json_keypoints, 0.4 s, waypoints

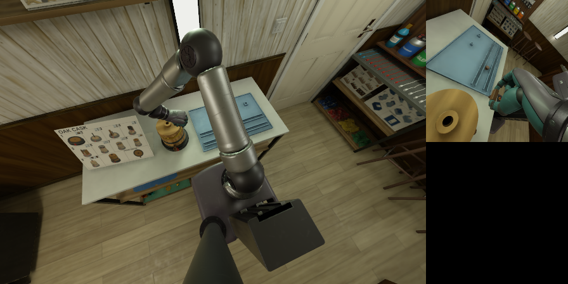R 458 146 263, 1 0 -100, -9 -100 0, 17, tips 15 24 124, 15 67 126, 6 45 63, -10 42 56, -22 42 51. Base. Camera 0 133 919, 41 -15 -90, -35 -94 0
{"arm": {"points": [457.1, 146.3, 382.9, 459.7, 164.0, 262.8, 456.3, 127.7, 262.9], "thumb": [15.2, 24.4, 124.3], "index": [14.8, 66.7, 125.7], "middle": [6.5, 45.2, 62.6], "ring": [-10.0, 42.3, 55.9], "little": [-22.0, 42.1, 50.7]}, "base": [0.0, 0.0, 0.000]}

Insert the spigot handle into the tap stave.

{"arm": {"points": [418.8, 230.8, 345.4, 420.1, 241.3, 225.4, 417.8, 220.4, 225.4], "thumb": [16.1, 34.0, 122.3], "index": [16.2, 57.3, 123.5], "middle": [6.5, 44.6, 62.3], "ring": [-10.5, 41.7, 56.6], "little": [-21.7, 42.1, 50.6]}}
